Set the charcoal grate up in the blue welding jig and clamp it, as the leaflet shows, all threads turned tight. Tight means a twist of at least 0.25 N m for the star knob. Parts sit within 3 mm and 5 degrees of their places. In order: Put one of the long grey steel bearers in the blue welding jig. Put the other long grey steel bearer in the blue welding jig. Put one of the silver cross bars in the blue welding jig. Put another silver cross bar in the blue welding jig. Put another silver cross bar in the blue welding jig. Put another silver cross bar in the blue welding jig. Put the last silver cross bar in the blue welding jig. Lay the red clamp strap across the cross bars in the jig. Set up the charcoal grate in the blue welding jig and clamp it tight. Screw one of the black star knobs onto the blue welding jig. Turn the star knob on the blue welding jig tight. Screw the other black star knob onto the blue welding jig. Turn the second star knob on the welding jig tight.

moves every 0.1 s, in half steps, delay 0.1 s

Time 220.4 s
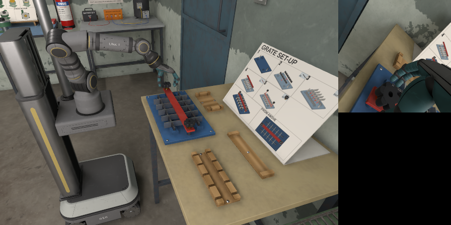C536 R503623479500600500599500511058t513502604i520573605m505573605e402567456

R501500499
R507498493
R511496488
R517496494
R520496505
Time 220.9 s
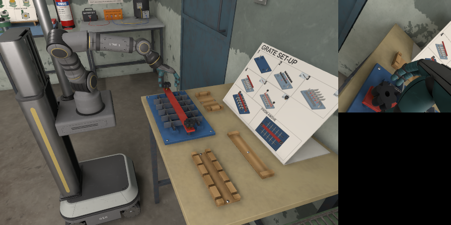C536 R504623477500600500599500511058t512503604i520574605m506574605e402568455

R518500522
R516500533
R521500536t501502500
R533500532
R543500518t504508501
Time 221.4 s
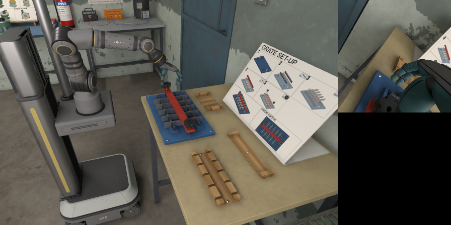C536 R508622482499600500599501512064t511497604i520574605m506574605e407566458

R548500498t501511501
R539500476t498512500
R528502460t494512500
R506502454t493508500
R491502457t491503500
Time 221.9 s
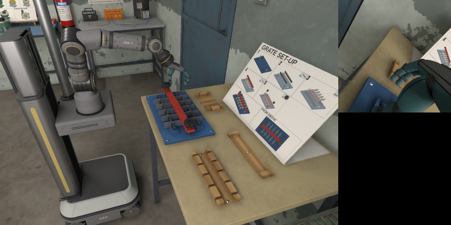C536 R516622481499600500599501511053t518509604i520574605m506574605e414567459

R472500466t492499500e468506479
R462500482t493496500
R459500503t496493500
R464502521t500492500
R479500535t502493500
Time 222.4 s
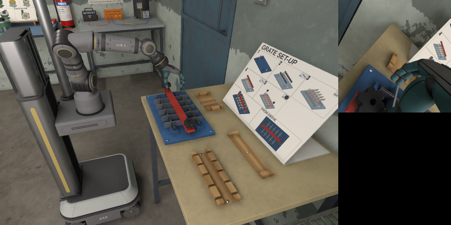C536 R509623476500600500599500511053t507509604i520574605m506574605e408568455

R495500541t504494500
R513500542t507495500
R529500537t509499501
R541500521t511504501
R548500503t509509501
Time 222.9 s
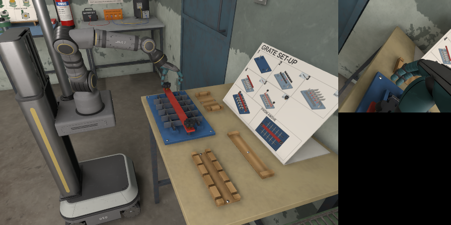C536 R509623483499600500599501512067t511494604i520574605m506574605e408566459

R543500480t503512501
R531500463t498511500
R511500456t493509500
R492502455t491505500
R476502464t490500500
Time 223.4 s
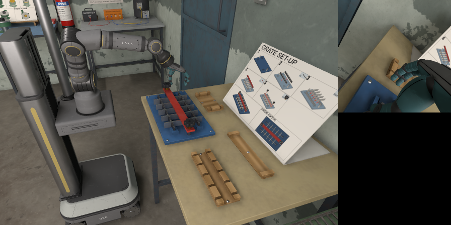C536 R516623479500600500599500511051t522511604i520574605m506574605e414567458

R464502478t490495500
R460502499t492491500
R463502517t495489500
R475502534t499489500
R491500540t503490500
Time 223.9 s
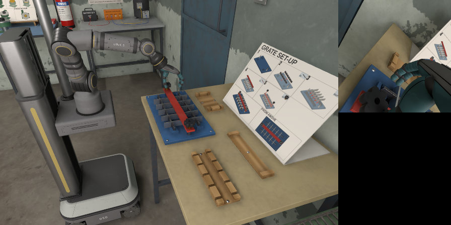C536 R508623477500600500599500511053t506508604i520574605m506574605e406567457

R510500542t506493500
R527500536t508497501
R539500522t510501501e539500508
R548500506t510507502
R545500484t505511501
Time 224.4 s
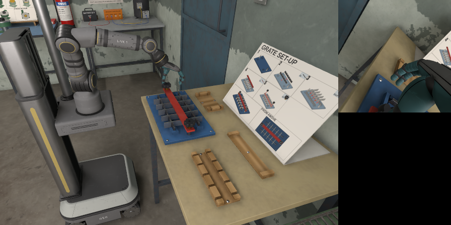C536 R511623484499600500599501512068t515493604i520574605m506574605e409565461

R534500466t499512501
R514500455t496512501
R496502453t493508501
R477502460t491502500
R465502473t490496500
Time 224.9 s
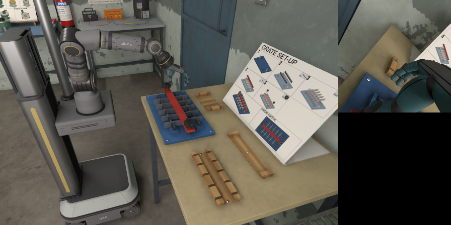C536 R515623478500600500599500511048t523514604i520574605m506574605e413567458

R457502496t488490500
R460502515t490487500
R472502534t494485499
R489502542t500487499
R509500543t504491499
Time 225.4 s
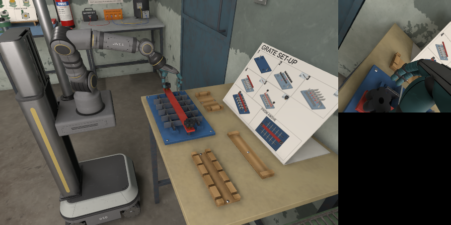C536 R507623478500600500599500511056t504505604i520574605m506574605e406566458

R524500536t507495500
R538500524t509500501
R547500508t510506502
R546500488t506511502
R535500467t500513501
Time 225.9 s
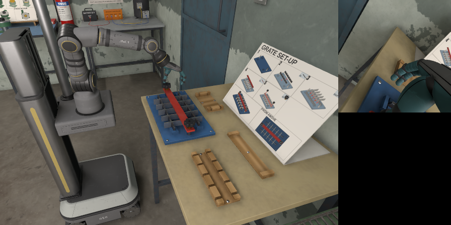C536 R513624484499600500599501511068t518493603i520574605m506575605e411565462

R516500455t496513501
R499500450t493509500
R480502457t491503500
R466502472t490497500
R459504492t488492500
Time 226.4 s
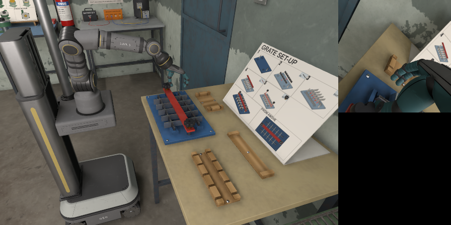C536 R514623476500600500599500511046t519515604i520574605m506575605e412566459

R459504512t490488500
R472502531t494486500
R486500542t499488500
R506500544t503491500
R517500540
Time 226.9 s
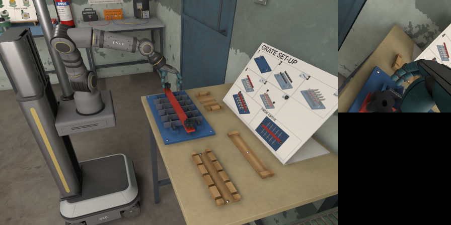C536 R507624480500600500599500512059t501503603i520574605m506575605e405565461

R513498539t510498501e516494515
R500498538t514503502e501496511
R483496522t517508503
R472498498t519510503
R470498467t513508501
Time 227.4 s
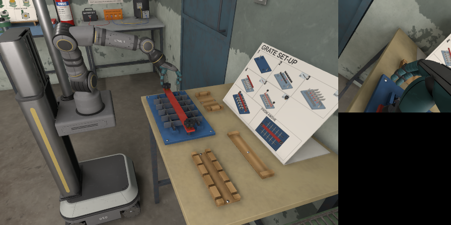C536 R506624486500600500599500512062t510499604i520574605m506575605e406564463

R477500454t502504500
R487500464t497501500
hold
R501500496
hold
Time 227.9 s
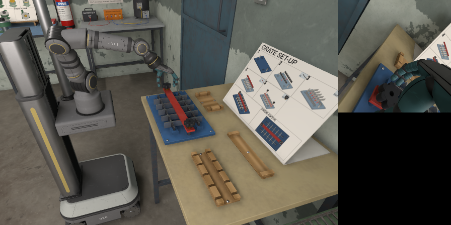C536 R502624479500600500599500512057t514504604i520574605m506575605e400565459

hold
hold
hold
R501498499500460500500t500506500i500494500m500495500
R501500499500426500500
R501502499501432499500i500494500m500495500
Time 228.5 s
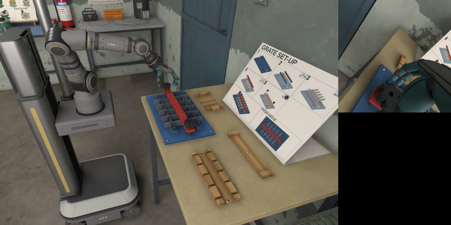C536 R502623479500600500597500524053t513506604i520571605m506572605e401567457

R503504500500466500500t499505500i500495500m500495500
Rt499505500i500495500m500495500
R501500501i500495500m500495500
Rt500504500i500495500m500495500
Rt500504500i500496500m500495500
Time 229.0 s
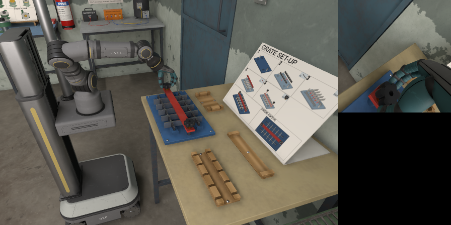C536 R502624479500600500589500545038t512513604i520563605m506565605e405575446

Rt500499500i500501500m500495500
Ri500501500m500495500
Rm500497500
Rt501511499i499495500m500496499
Rt502519497i499491499m500493497
R500500500500506500500t501515498i499493499m500494498e497500500
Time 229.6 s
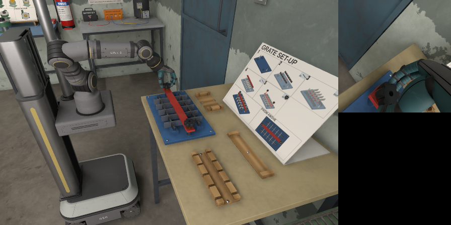C536 R503624479500600500589500545034t512514604i520562605m505560605e405575446

R500498500500544500500t501516497i499492499m500493498
R501496501500586500500t502518496i499491498m500492497
R501496501500616500500t503521494i498489497m499492497
R503500500500626500500t506524493i497487496m499490496e496428667
R503502500500628500500t508527492i497486496m499489495
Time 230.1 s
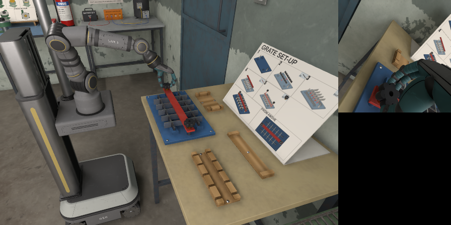C536 R502623479500600500600500494031t509516604i521561605m505559605e400564462

R501500499500628500500t509528491m499488495
R503500497500630500500
R503500497500622500500t511528491
R500500497499586499500
Rt515528491
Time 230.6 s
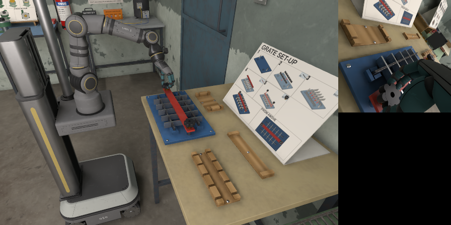C536 R503624480500600500552500415030t504517604i521560605m505559604e409558491

Rt518528491
hold
Rt519528491
R497498497501508501500
R496498496501532501500t509524492i497487496m499486495
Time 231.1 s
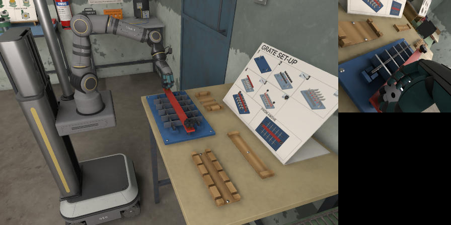C536 R503624480500600499544499410026t513520604i521559605m505559604e413559495

R497500497501556501500
R497500497500550500500
hold
Rt513525492
hold
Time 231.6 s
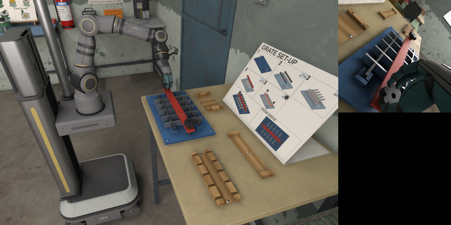C536 R503624479500600500520500402027t509519604i521558604m506559605e418561501

hold
R494498497501534501500
R494498497501558501500t514526491i496488497e543524545
R493500499500554500500
R494500500500530500500
Rt516526490
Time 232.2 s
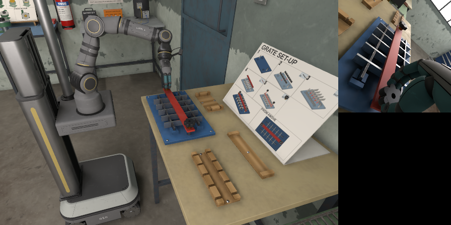C536 R503624479500600500497500400027t509519604i521558605m506560605e424564506

hold
hold
R493498499503544500500
R493498499503576500500t517526490
R494500500501570501500
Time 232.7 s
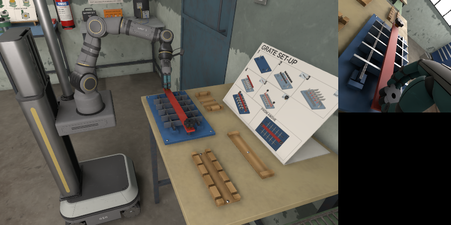C536 R503624479500600500488500401027t509519604i521558605m506560605e426565508

R497500503500538500500
hold
hold
hold
Rt509513497i499494499m500493498
Rt500499500i500499500m501500500
